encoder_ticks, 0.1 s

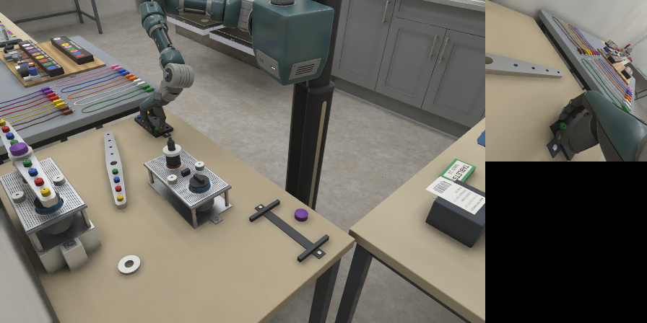R joints 103 29 -124 122 61 -90 144, 459 -108 827, 0 -1 -100, 68 -74 1, 18, tips 15 28 124, 23 62 126, 6 60 126, -10 40 66, -22 39 60. Torso joints 623. Base. Camera 666 937 1458, -36 -71 -60, -89 46 -1
3219,2377,634,3434,2746,1019,3691,18,15,28,124,23,62,126,6,60,126,-10,40,66,-22,39,60,623,0,0,2048

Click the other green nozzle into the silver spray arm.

3212,2376,632,3431,2747,1028,3687,14,15,31,123,23,60,125,6,59,125,-10,40,66,-21,39,59,623,0,0,2048
